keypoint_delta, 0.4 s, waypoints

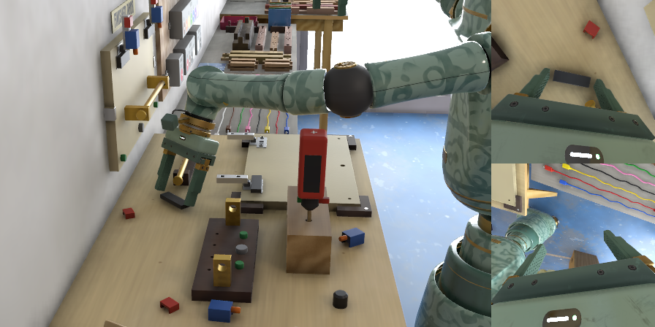R 217 312 1826, 1 100 -1, -44 1 90, 110. L -135 568 1232, -30 91 -27, -67 0 74, 85. Base. Camera 593, 0 38 92, 100 0 0

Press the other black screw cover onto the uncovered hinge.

L500507500513499485486499515 B500500500
